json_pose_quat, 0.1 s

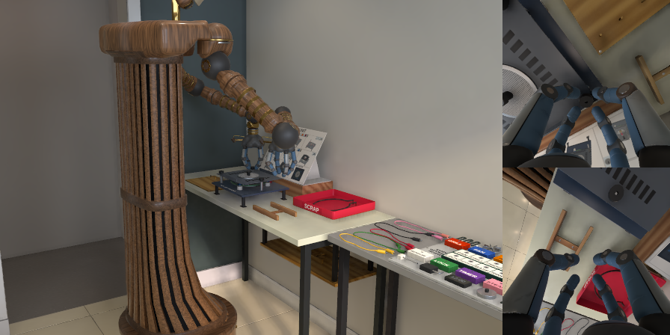R 450 -264 188, 0 0 -100, 94 -35 0, 43, tips 0 -32 179, 32 0 179, 0 31 179, -32 0 179. L 571 118 137, -1 0 -100, -4 100 0, 40, tips 0 30 179, 29 -1 179, 0 -30 179, -30 0 179. Base. Camera -1232 -2185 789, 60 77 -22, 79 -61 0
{"right": {"position": [0.450, -0.264, 0.188], "rotation": [0.002, -0.823, -0.568, 0.001], "gripper": 0.043, "thumb": [0.000, -0.032, 0.179], "index": [0.032, 0.000, 0.179], "middle": [0.000, 0.031, 0.179], "ring": [-0.032, 0.000, 0.179]}, "left": {"position": [0.571, 0.118, 0.137], "rotation": [0.004, 0.022, -1.000, 0.000], "gripper": 0.040, "thumb": [0.000, 0.030, 0.179], "index": [0.029, -0.001, 0.179], "middle": [0.000, -0.030, 0.179], "ring": [-0.030, 0.000, 0.179]}, "base": [0.000, 0.000, 0.000]}

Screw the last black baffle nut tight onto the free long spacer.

{"right": {"gripper": 0.044, "thumb": [0.000, -0.031, 0.178], "middle": [0.001, 0.031, 0.179]}, "left": {"position": [0.571, 0.118, 0.136], "rotation": [0.003, 0.234, -0.972, -0.001], "gripper": 0.039, "thumb": [0.000, 0.029, 0.178], "index": [0.029, 0.000, 0.179], "middle": [0.000, -0.029, 0.178]}}
